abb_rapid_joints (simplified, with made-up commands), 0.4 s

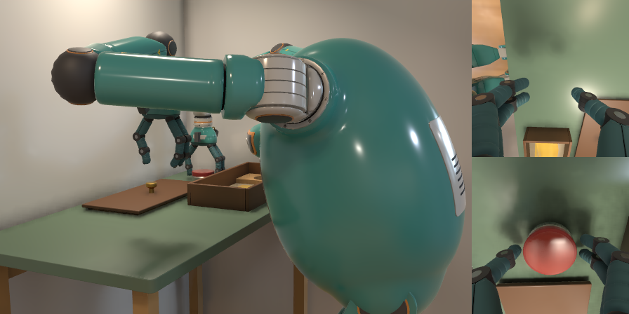R joints 104 77 -114 64 -61 64 3, 546 -506 30, 1 0 -100, -100 6 -1, 84, tips 0 -51 146, 12 50 147, -12 50 147. L joints 102 51 -60 121 -81 99 89, 373 72 171, 0 0 -100, 100 -7 0, 60, tips 0 39 145, 12 -38 146, -12 -38 146. Torso joints 441. Base. Camera -262 1209 377, 37 -91 -16, -93 -38 -1
T_ROB_R: MoveAbsJ [104.3,77.0,-114.4,64.2,-61.0,63.8,3.4], v10, fine, tool0;
T_ROB_R: g_MoveTo 83.7;
T_ROB_R: Set_thumb [0.0,-51.0,145.8];
T_ROB_R: Set_index [11.5,49.7,147.0];
T_ROB_R: Set_middle [-11.5,49.9,146.8];
T_ROB_L: MoveAbsJ [101.6,51.0,-60.2,120.6,-81.0,99.0,88.8], v10, fine, tool0;
T_ROB_L: g_MoveTo 59.6;
T_ROB_L: Set_thumb [0.0,39.0,145.3];
T_ROB_L: Set_index [11.5,-37.8,146.5];
T_ROB_L: Set_middle [-11.5,-37.6,146.4];
Set_torso [441.3];
Set_base [0.0,0.0,0.0];

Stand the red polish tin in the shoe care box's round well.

T_ROB_R: MoveAbsJ [104.3,76.9,-114.3,64.1,-60.9,63.9,3.3], v10, fine, tool0;
T_ROB_R: g_MoveTo 75.3;
T_ROB_R: Set_thumb [0.0,-46.3,145.8];
T_ROB_R: Set_index [11.5,46.7,147.0];
T_ROB_R: Set_middle [-11.5,46.5,146.8];
T_ROB_L: MoveAbsJ [101.6,51.0,-60.3,120.6,-81.1,99.0,88.8], v10, fine, tool0;
T_ROB_L: g_MoveTo 59.9;
T_ROB_L: Set_thumb [0.0,39.2,145.3];
T_ROB_L: Set_index [11.5,-37.7,146.4];
T_ROB_L: Set_middle [-11.5,-38.0,146.5];
Set_base [-0.2,-0.1,0.0];
